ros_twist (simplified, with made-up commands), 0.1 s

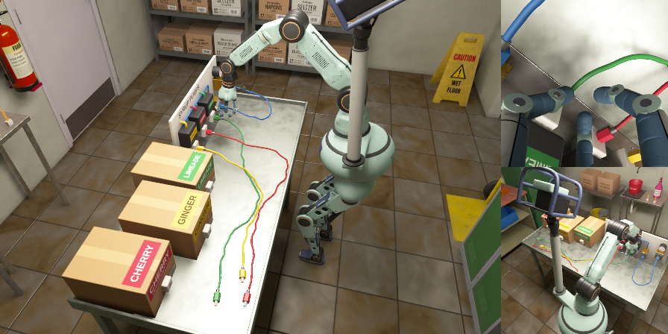R 545 61 97, 8 10 -99, -43 90 6, 27, tips 0 -22 146, 18 10 145, -18 11 145. Base. Camera -135 1392 1154, 28 -67 -69, -93 -38 0

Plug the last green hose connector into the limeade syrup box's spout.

twist: {linear: {x: -0.086, y: -0.016, z: 0.103}, angular: {x: 0.05, y: -0.01, z: 0.62}}
gripper: {position: 0.035}
thumb: {thumb_x: 0.000, thumb_y: 0.000, thumb_z: 0.000}
index: {index_x: 0.000, index_y: 0.000, index_z: 0.000}
middle: {middle_x: 0.000, middle_y: 0.000, middle_z: 0.000}
cmd_vel: {linear: {x: 0.000, y: 0.000}, angular: {z: 0.00}}
